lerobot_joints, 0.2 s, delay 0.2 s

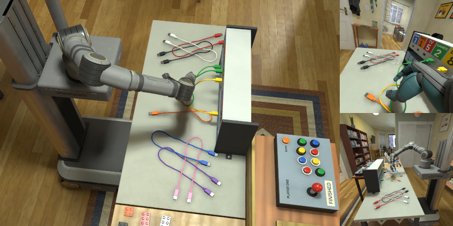R joints 62 63 58 94 -6 56 -55, 444 2 138, -40 32 -86, 62 78 0, 17, tips 13 19 104, 13 60 105, 6 37 62. Torso joints 583. Base. Camera 491 -824 1262, -6 51 -86, 99 12 0
{"j1.pos": 61.8, "j2.pos": 63.4, "j3.pos": 58.4, "j4.pos": 94.1, "j5.pos": -6.0, "j6.pos": 55.6, "j7.pos": -55.1, "grip.pos": 21, "thumb_x.pos": 12.6, "thumb_y.pos": 19.2, "thumb_z.pos": 104.4, "index_x.pos": 12.5, "index_y.pos": 59.9, "index_z.pos": 105.4, "middle_x.pos": 5.6, "middle_y.pos": 36.8, "middle_z.pos": 61.8, "t1.pos": 583.4, "forward.pos": 0.0, "left.pos": 0.0, "turn_left.pos": 0.0}

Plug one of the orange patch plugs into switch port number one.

{"j1.pos": 59.0, "j2.pos": 70.3, "j3.pos": 53.6, "j4.pos": 91.8, "j5.pos": -8.5, "j6.pos": 51.2, "j7.pos": -58.8, "grip.pos": 21, "thumb_x.pos": 12.6, "thumb_y.pos": 19.2, "thumb_z.pos": 104.3, "index_x.pos": 12.4, "index_y.pos": 60.1, "index_z.pos": 105.6, "middle_x.pos": 5.6, "middle_y.pos": 36.6, "middle_z.pos": 61.8, "t1.pos": 583.4, "forward.pos": 0.0, "left.pos": 0.0, "turn_left.pos": 0.0}
